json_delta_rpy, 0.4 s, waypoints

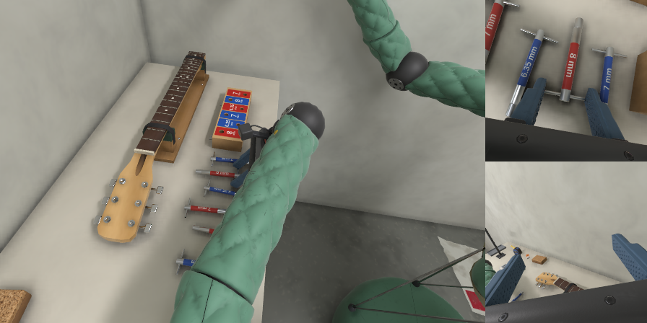R 879 210 460, 5 100 -7, 100 -6 -1, 110. L 640 396 16, 37 42 -83, 75 -67 0, 50. Camera 323 673 527, 50 -45 -74, -61 -79 8

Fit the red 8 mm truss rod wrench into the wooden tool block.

{"right": {"position": {"x": 0.2, "y": 0.0, "z": 0.3}}, "left": {"position": {"x": 1.2, "y": 0.5, "z": 11.0}, "rotation": {"roll": 0.0, "pitch": 0.2, "yaw": 0.0}, "grip": 0.43}}
